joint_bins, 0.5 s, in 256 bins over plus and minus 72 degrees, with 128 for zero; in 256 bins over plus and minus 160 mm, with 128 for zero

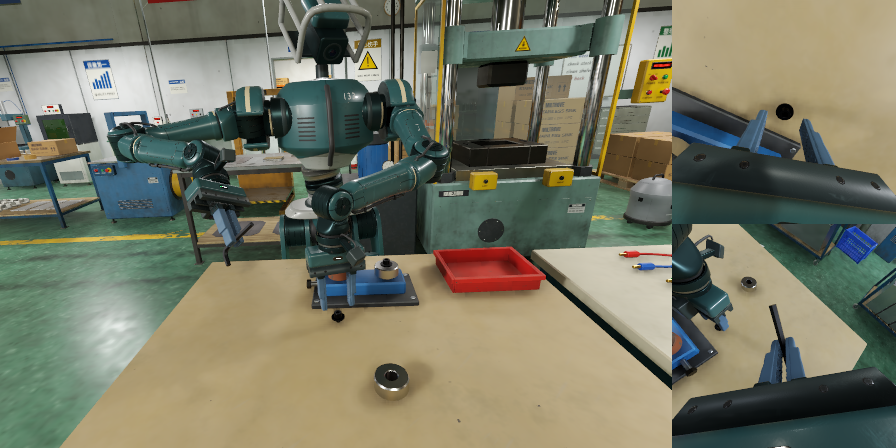R joints 68 73 -78 125 -131 44 -169, 500 -236 206, 70 30 -65, 65 -65 40, 7. L joints 69 -1 -83 60 -113 84 67, 507 -50 50, 2 -1 -100, 10 -99 1, 46. Torso joints 475. Base. Camera 1091 -115 434, -93 11 -34, 14 99 -5

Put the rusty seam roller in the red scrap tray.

128 128 128 128 128 128 128 0 131 146 119 179 104 124 150 186 128 128 128 128
